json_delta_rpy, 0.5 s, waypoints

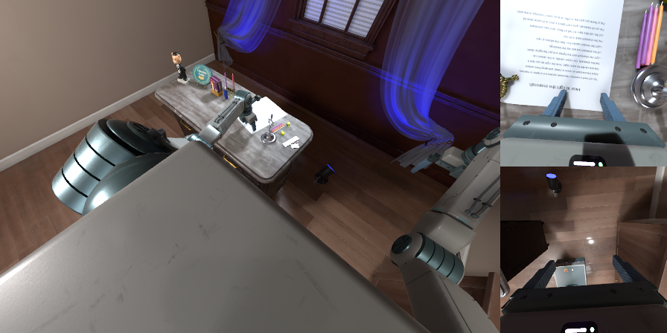R 724 -239 1085, 0 0 -100, 0 -100 0, 110. L 631 536 875, 21 -3 -98, -17 -99 0, 64. Camera 104 47 1612, 37 35 -86, 68 -73 0

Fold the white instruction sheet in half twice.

{"right": {"position": {"x": 0.5, "y": 0.3, "z": -0.3}}, "left": {"position": {"x": -3.3, "y": -8.6, "z": -3.9}, "rotation": {"roll": 0.0, "pitch": 0.1, "yaw": 0.3}, "grip": 0.59}}
